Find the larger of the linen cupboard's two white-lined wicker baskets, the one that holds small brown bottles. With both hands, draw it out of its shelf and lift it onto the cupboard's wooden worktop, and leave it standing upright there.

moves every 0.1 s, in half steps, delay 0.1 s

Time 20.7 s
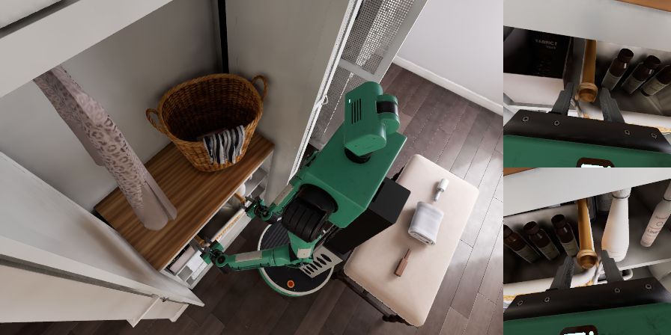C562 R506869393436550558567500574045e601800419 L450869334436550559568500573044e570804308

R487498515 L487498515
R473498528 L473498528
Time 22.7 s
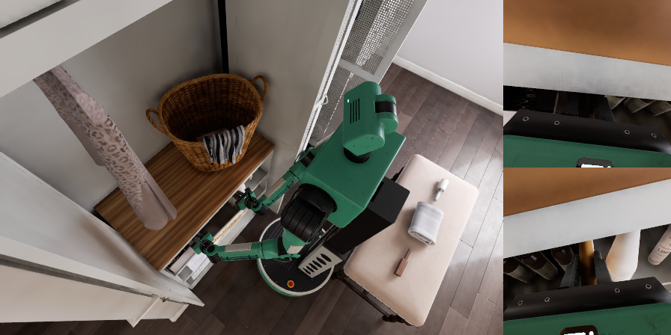C562 R493868404436549559568500574023e594798423 L437868346436549559568500573023e559805314

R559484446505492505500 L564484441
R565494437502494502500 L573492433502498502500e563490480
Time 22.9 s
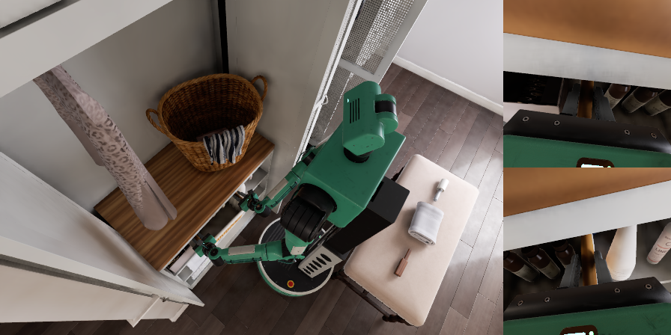C562 R498865400433547558566500575024e598799423 L442865341434546560567500574024e564805312

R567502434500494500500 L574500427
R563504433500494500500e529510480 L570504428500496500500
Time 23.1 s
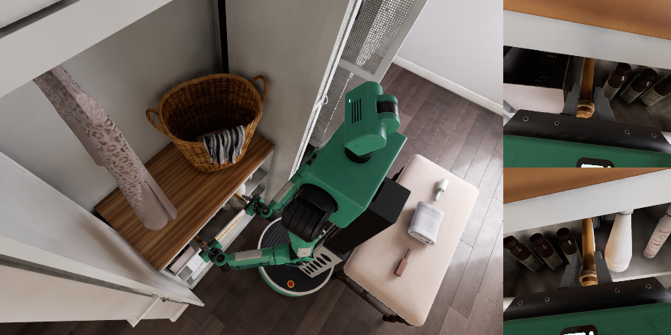C562 R505864393432545557564500577024e602800422 L450864334434546559567500574024e572803309

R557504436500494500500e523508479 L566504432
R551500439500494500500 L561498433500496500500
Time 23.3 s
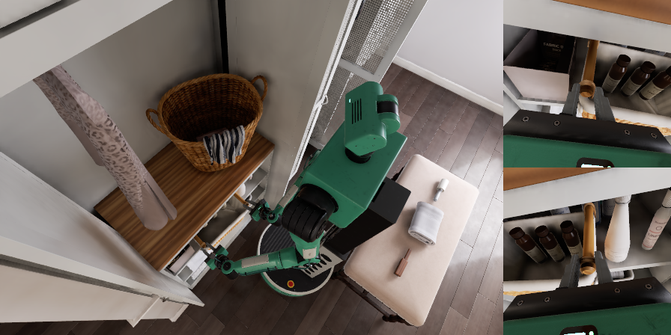C562 R512865386430545555562500578026e606802420 L457865326433546559566500575024e578802307

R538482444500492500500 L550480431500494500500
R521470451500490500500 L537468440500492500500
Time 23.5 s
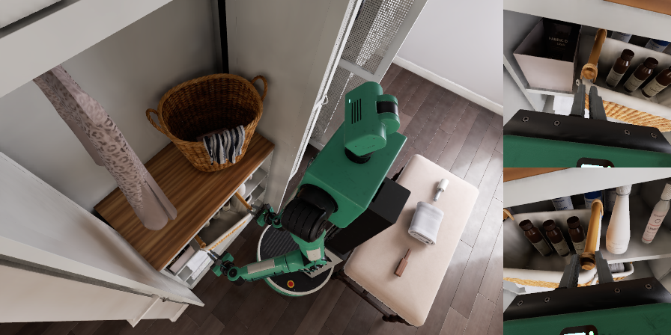C562 R517865379429545554560500580026e608802417 L464865318432546558565500576000e584800304

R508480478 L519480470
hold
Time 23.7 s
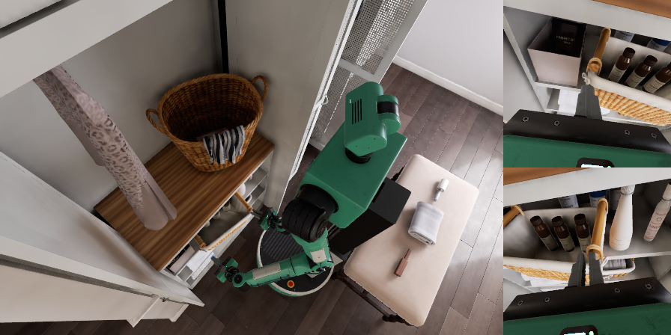C562 R520862373427545551557500582000e610803416 L468861311431546556563500578000e589798302

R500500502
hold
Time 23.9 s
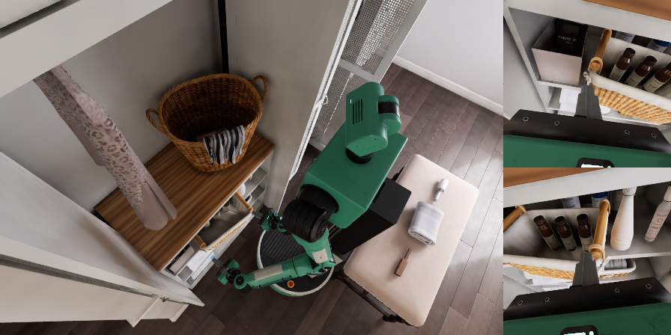C562 R520861373427545551557500582000e610803416 L469861310430546555562500578000e589798302

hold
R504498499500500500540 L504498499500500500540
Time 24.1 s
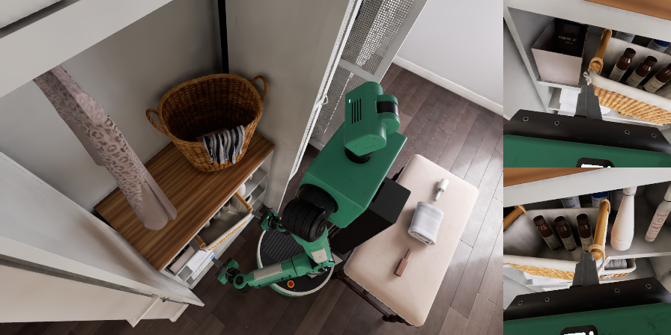C562 R520861373427545551557500582000e610803416 L469861310430546555562500578000e589798302

R502498500500500500540 L504498499500500500540
R502498502500500500540 L502498502500500500540
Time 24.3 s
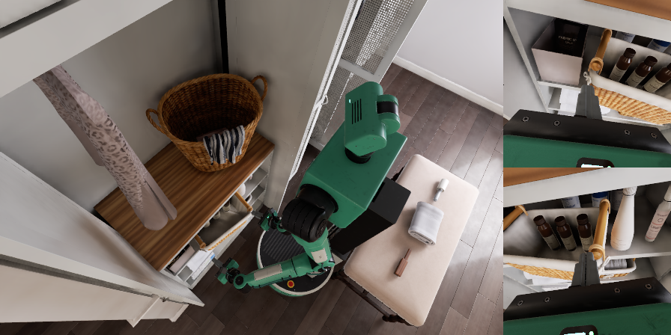C562 R520861372427545551557500582010e610803416 L469861310430546555562500578006e589798302

R502498502500500500524 L500498502500500500528
hold
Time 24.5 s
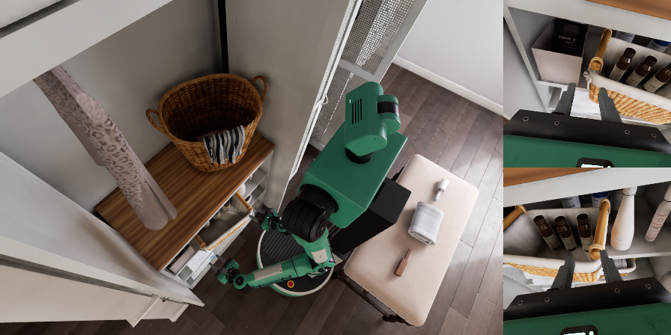C562 R520861372427545551557500582050e610803416 L469861310430546555562500578046e589798301

hold
hold
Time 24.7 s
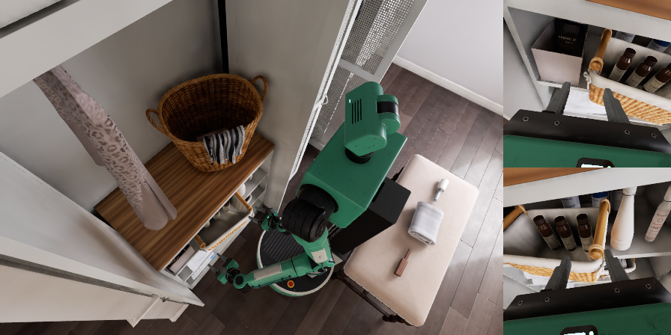C562 R520861373427545551557500582056e610803416 L469861310431546555562500578056e589798301

R501498504500502500500 L499496504
R496498511500504500500 L490496514500504500500
R488500523498508500500 L477498531498508500500
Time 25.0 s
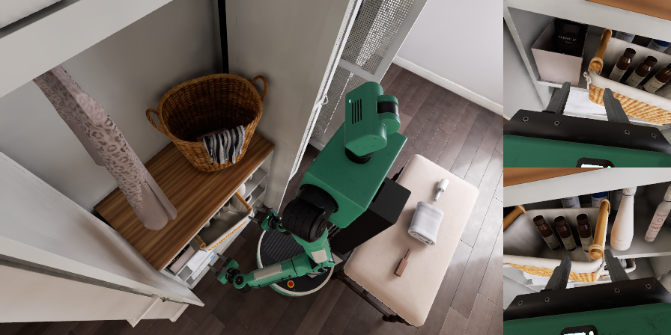C562 R520861373427546551557499582056e610803416 L468861311431546555562500578056e589798302

R482500534498512498500 L466500545498510498500
R479500539498514498500 L459500553498512498500
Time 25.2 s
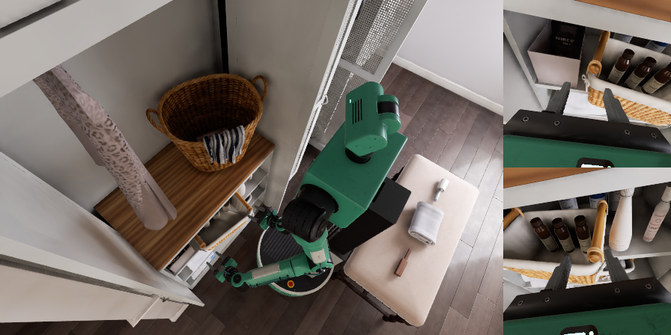C562 R518861375429546553559500580056e609803416 L466861314432546557564500576056e586799301

R477504541498516498500 L456498555498512498500
R477508541498516498500 L456500557498512498500
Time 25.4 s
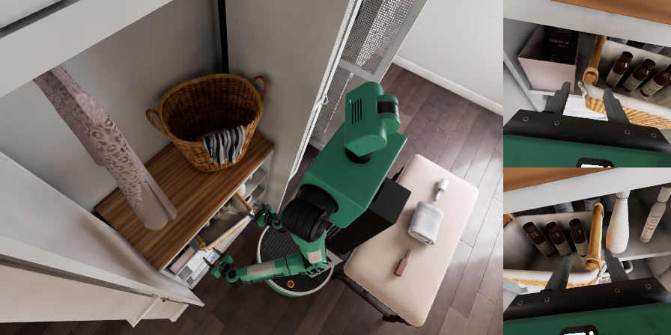C562 R516861379432547556564500577056e608802416 L461861319435547560568500573056e582800301

R479510539498516498500 L456500555498512498500
R479514537498516498500 L458506555498512498500
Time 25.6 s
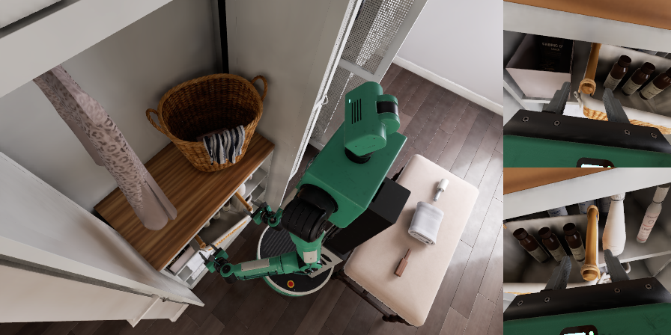C562 R513862384436548560568500573056e606802416 L455861326438548562571500570056e576802302

R478516535498516498500 L460514555498512498500
R478518535498512498500 L461522554500510498500
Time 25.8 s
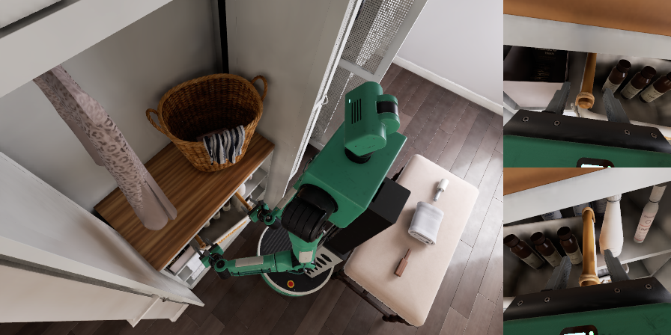C562 R510864388440549563573500569056e604801414 L450862332442549565574500567056e570803302

R478518533 L463526550
R481516528 L469522542
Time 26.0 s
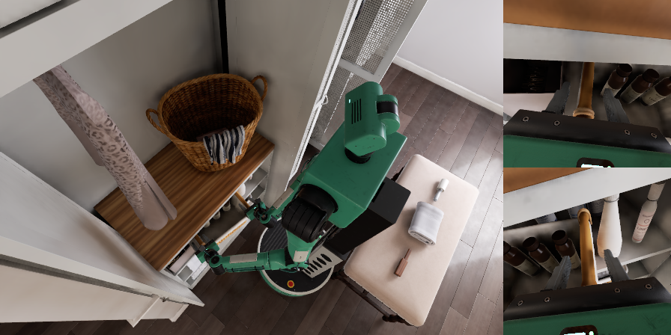C562 R507866392444550566576500565056e601801413 L446865338445550567577500564056e563804304

R489508518 L481514528
R496502509 L492506514
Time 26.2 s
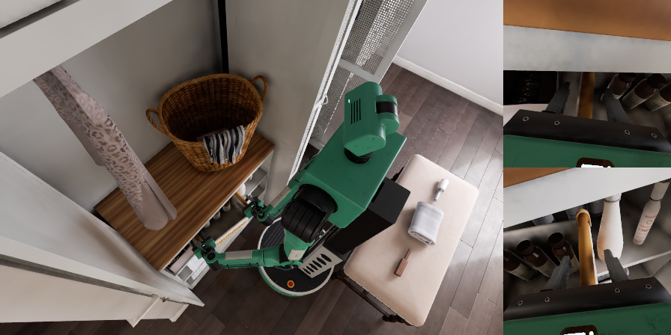C562 R505869395444550566576500565056e599800414 L441868343445550567577500564056e558805307

R500500502 L499500504
hold
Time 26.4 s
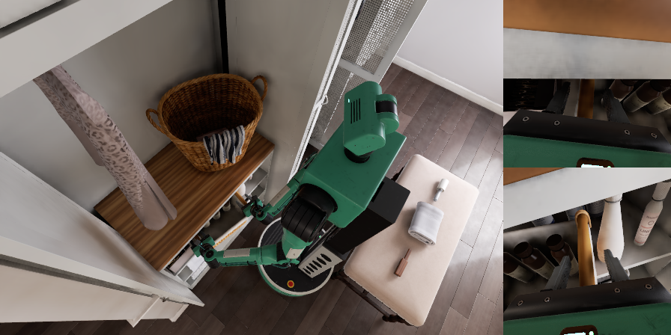C562 R504869396444550566576500565056e598800414 L440869345445550567577500563056e556805308

R502498500502500500460 L502498500498500500460
R500498500500500500460 L502498500498500500460
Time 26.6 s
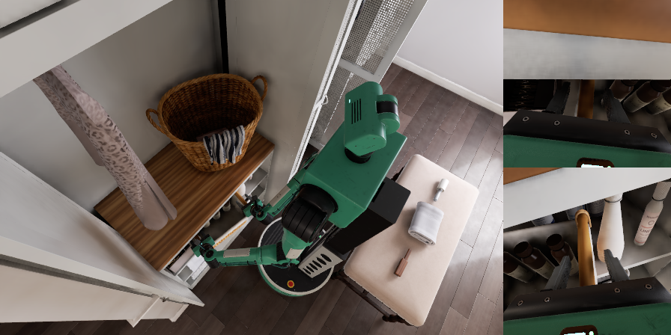C562 R504869396444550566576500565056e598800414 L440869345445550567577500564056e556805308

R502498502500500500460 L502498500500500500460
R503498504500500500477 L502498500500500500474
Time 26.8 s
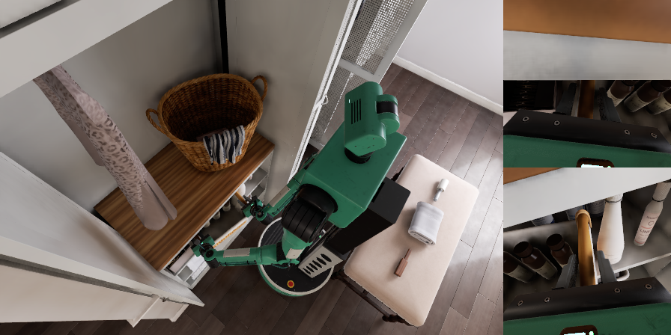C562 R504869396444550566576500565023e598800414 L440869345445550567577500564025e556805308

L502498500
hold
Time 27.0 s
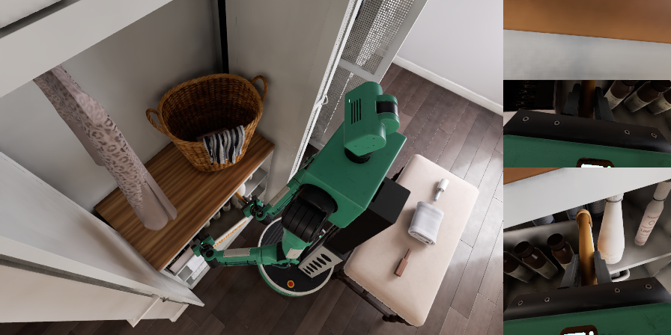C562 R504869396444550566576500565023e598800414 L440869345445550567577500564023e556805308

R504498501
hold
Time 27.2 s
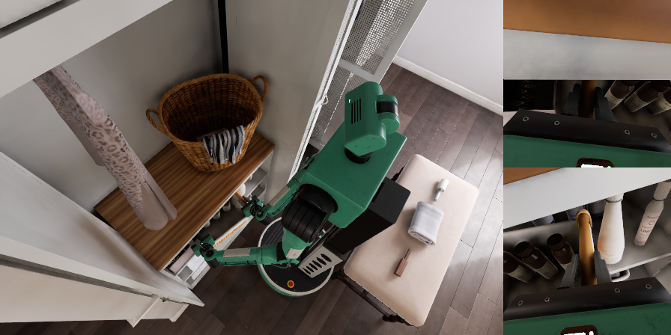C562 R504869396444550566576500565023e598800414 L440869345445550567577500564023e556805308

hold
hold
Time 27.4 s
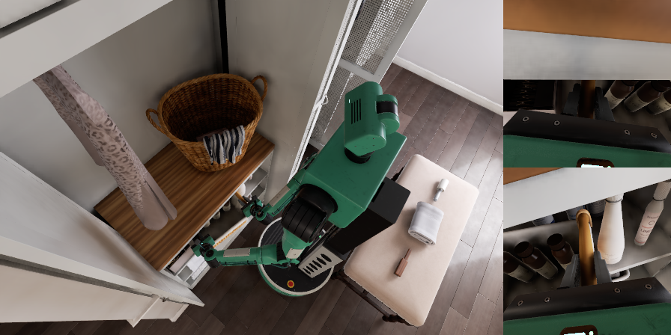C562 R504869396444550566576500565023e598800414 L440869345445550567577500564023e557805308

hold
R502492502502500502500 L502490500502502502500
